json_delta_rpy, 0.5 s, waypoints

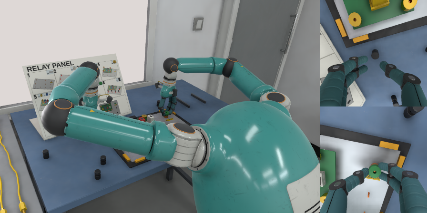R 501 -45 36, 0 0 -100, 24 -97 0, 17, tips 0 -17 145, 12 18 146, -12 17 146. L 505 328 62, 1 -1 -100, -94 33 -1, 24, tips 0 22 146, 12 -20 146, -12 -20 147. Base. Camera -335 650 623, 70 -55 -46, -58 -81 8

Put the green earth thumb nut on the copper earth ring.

{"right": {"position": {"x": 1.3, "y": 0.4, "z": 1.6}, "rotation": {"roll": 0.3, "pitch": 0.2, "yaw": -2.5}, "grip": 0.21, "thumb": {"thumb_x": 0.0, "thumb_y": -4.5, "thumb_z": 0.4}, "index": {"index_x": 0.0, "index_y": 4.4, "index_z": 0.4}, "middle": {"middle_x": 0.0, "middle_y": 4.1, "middle_z": 0.4}}, "left": {"position": {"x": 0.2, "y": 0.1, "z": -0.4}, "rotation": {"roll": 0.0, "pitch": 0.0, "yaw": 0.1}, "thumb": {"thumb_x": 0.0, "thumb_y": 0.0, "thumb_z": 0.1}, "index": {"index_x": 0.0, "index_y": -0.1, "index_z": -0.1}, "middle": {"middle_x": 0.0, "middle_y": 0.1, "middle_z": 0.1}}, "base": {"forward": -0.2, "left": -0.2, "turn_left": 0.0}}
